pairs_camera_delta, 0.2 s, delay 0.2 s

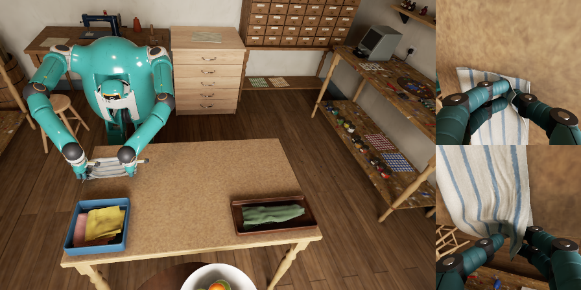R -626 127 1212, -23 44 87, 5 90 -44, 9, tips 0 -14 145, 12 12 147, -12 12 146. L -418 114 1253, -21 32 93, 9 95 -31, 0, tips 0 8 144, 12 -8 146, -12 -8 145. Base. Camera 1000, 7 -72 -69

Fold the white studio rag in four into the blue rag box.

R: position x=+1 y=+4 z=-4 rotation rx=-1.5 ry=-0.5 rz=-2.0 grip=+6 thumb thumb_x=+0 thumb_y=-2 thumb_z=+0 index index_x=+0 index_y=+4 index_z=+0 middle middle_x=+0 middle_y=+4 middle_z=+0 | L: position x=+1 y=+4 z=-6 rotation rx=-2.4 ry=+0.1 rz=-0.4 grip=+14 thumb thumb_x=+0 thumb_y=+8 thumb_z=+1 index index_x=+0 index_y=-8 index_z=+1 middle middle_x=+0 middle_y=-7 middle_z=+1 | base forward=+0 left=+0 turn_left=+0.0
